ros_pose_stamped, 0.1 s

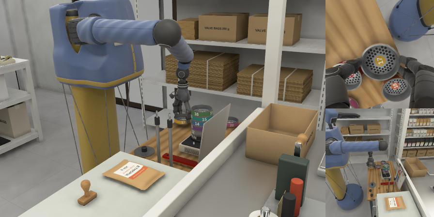R 496 71 810, 0 -1 -100, -85 52 -1, 94, tips 0 -59 177, 15 58 178, -15 57 178. Base. Camera 1410 -1474 1556, -53 77 -36, 83 55 -4
pose: {position: {x: 0.4956, y: 0.0715, z: 0.8099}, orientation: {x: 0.487, y: -0.873, z: 0.004, w: 0.002}}
gripper: {position: 0.0941}
thumb: {thumb_x: 0.0000, thumb_y: -0.0588, thumb_z: 0.1766}
index: {index_x: 0.0152, index_y: 0.0582, index_z: 0.1781}
middle: {middle_x: -0.0152, middle_y: 0.0574, middle_z: 0.1781}
base: {forward: 0.0000, left: 0.0000, turn_left: 0.000}

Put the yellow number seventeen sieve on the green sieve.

pose: {position: {x: 0.5087, y: 0.0632, z: 0.8540}, orientation: {x: 0.491, y: -0.871, z: 0.004, w: 0.003}}
gripper: {position: 0.0791}
thumb: {thumb_x: 0.0000, thumb_y: -0.0258, thumb_z: 0.1726}
index: {index_x: 0.0152, index_y: 0.0312, index_z: 0.1760}
middle: {middle_x: -0.0152, middle_y: 0.0324, middle_z: 0.1761}
